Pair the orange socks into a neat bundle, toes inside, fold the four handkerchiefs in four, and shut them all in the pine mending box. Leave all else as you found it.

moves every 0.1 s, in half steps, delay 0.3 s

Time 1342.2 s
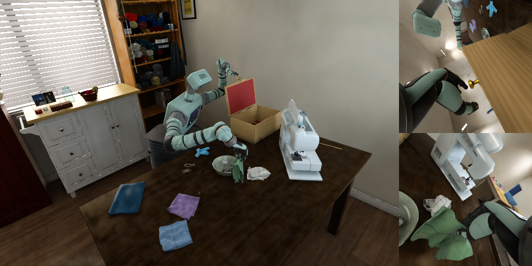C528 R542671489500600496600500500000t511530605i518540605m504541606e451650504 L564611686582536457542511590022t513485604i513437605m505463562e538662750

R520470545504524501500
R519470547504524501500
R519472547502524498500
R521472549502524498500
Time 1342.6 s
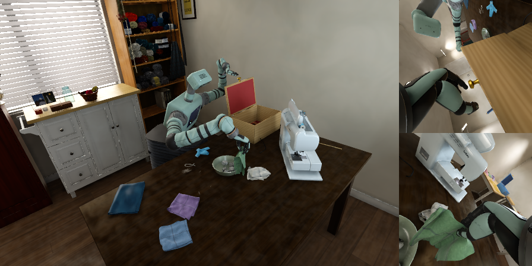C528 R547666498500600498598500482000t511530605i518540605m504540606e454648505 L564611686582536457542511590022t513485604i513437605m505463562e538662750

R521470549502526500500
R521470549502526502500
R523472549502524502500
R523472551502524502500
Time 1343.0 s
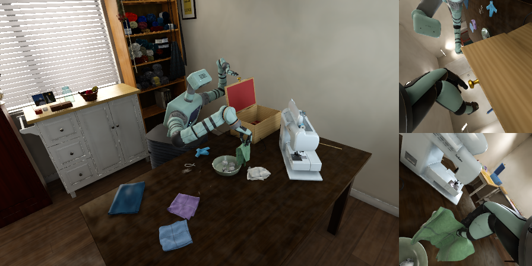C528 R552660509500600500593500463000t511530605i518540605m504540606e461645506 L564611686582536457542511590022t513485604i513437605m505463562e538662750

R521474551502524502500
R521474549502524500500
R519474547502522500500
R520476545500520502500
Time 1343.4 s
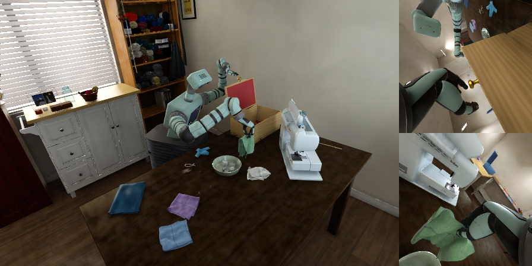C528 R558655520498600502584503446000t511530605i518540605m504540606e472641509 L565611686582537457542511590022t513485604i513437605m505463562e538662750

R518478542500518502500
R516480542502518500500
R515480538502518500500
R512482533500514500500
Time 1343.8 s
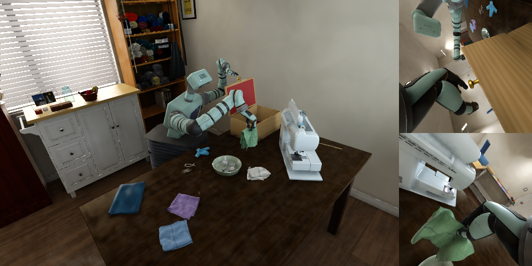C528 R563650530497600502574504433000t511530605i518540605m504540606e483635514 L565611686582537457542511590022t513485604i513437605m505463562e538662750

R506488520500508500500
hold
hold
hold
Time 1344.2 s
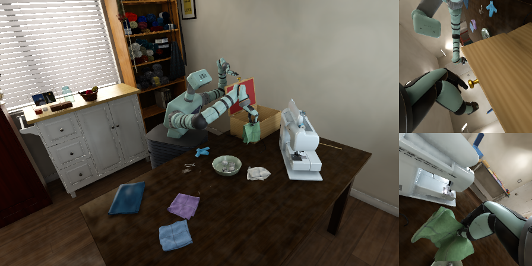C528 R567646538496600504566505425000t511530605i518540605m504540606e490629520 L565611686582536457542511590022t513485604i513437605m505463562e538662750

hold
hold
R496498497
hold
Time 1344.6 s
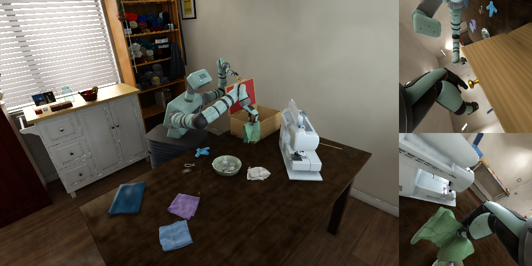C528 R567646538496600504565505424000t511530605i518540605m504540606e491628521 L565611686582536457542511590022t513485604i513437605m505463562e538662750

hold
hold
hold
hold
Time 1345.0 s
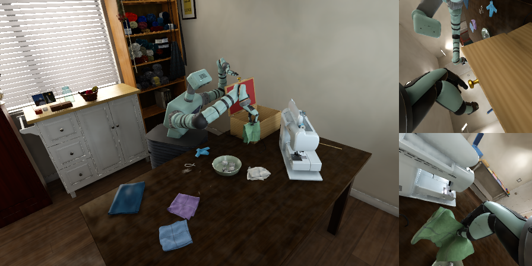C528 R567646538496600504565505425000t511530605i518540605m504540606e490628521 L565611686582536457542511590022t513485604i513437605m505463562e538662750

hold
hold
hold
hold
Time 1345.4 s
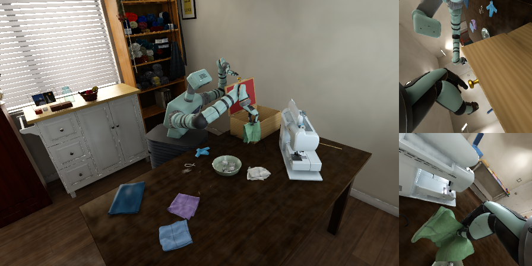C528 R567646538496600504565505425000t511530605i518540605m504540606e490628521 L565611686582536457542511590022t513485604i513437605m505463562e538662750

hold
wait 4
Re495482503
Re489468506 Le500502500
Re488464508
